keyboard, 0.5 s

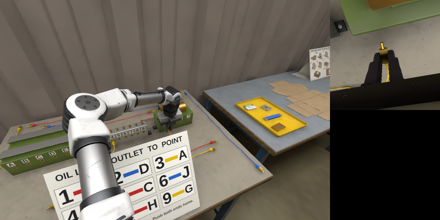R 18 563 568, -4 100 9, 93 1 38, 13. Base. Camera 631, 0 61 79, 100 0 0

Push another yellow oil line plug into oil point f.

> a6 f13 w10 x13
